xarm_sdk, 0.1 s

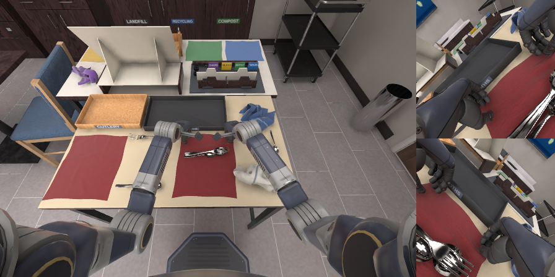R 564 -97 14, 0 0 -100, 98 21 0, 1, tips 15 40 124, 21 55 125, 4 56 125, -12 52 122, -28 54 109. L 565 99 15, 1 0 -100, -98 20 -1, 17, tips 15 -31 124, 21 -64 125, 4 -62 125, -13 -63 122, -28 -65 110. Base. Head 0 56. Camera 104 0 707, 56 0 -83, 0 -100 0
right.set_servo_cartesian([564.3, -96.7, 14.2, 179.8, 0.0, 102.1])
right.set_gripper_position(8)
right.move_thumb(15.3, 39.8, 123.5)
right.move_index(20.9, 55.4, 124.8)
right.move_middle(4.1, 55.9, 124.6)
right.move_ring(-12.2, 51.8, 121.8)
right.move_little(-27.8, 54.0, 109.4)
left.set_servo_cartesian([565.4, 99.1, 14.9, -179.7, 0.0, -101.4])
left.set_gripper_position(151)
left.move_thumb(15.0, -30.9, 124.2)
left.move_index(21.3, -63.7, 125.5)
left.move_middle(4.2, -62.4, 125.3)
left.move_ring(-12.5, -63.2, 121.7)
left.move_little(-27.5, -64.9, 109.5)
base.move(0.0, 0.0, 0.0)
head.move(0.0, 56.1)

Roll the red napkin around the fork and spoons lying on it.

right.set_servo_cartesian([564.1, -96.7, 12.5, 179.9, 0.0, 102.1])
right.set_gripper_position(27)
right.move_thumb(15.3, 37.7, 124.5)
right.move_index(21.0, 56.5, 125.2)
right.move_middle(4.1, 55.8, 124.5)
right.move_ring(-12.2, 51.4, 121.7)
right.move_little(-27.8, 53.0, 109.4)
left.set_servo_cartesian([565.1, 99.3, 12.7, -179.9, 0.1, -101.4])
left.set_gripper_position(143)
left.move_thumb(15.0, -32.5, 124.2)
left.move_index(21.3, -63.2, 125.3)
left.move_middle(4.2, -60.9, 125.3)
left.move_ring(-12.5, -61.2, 121.7)
left.move_little(-27.5, -63.0, 109.6)
base.move(0.1, 0.0, 0.0)
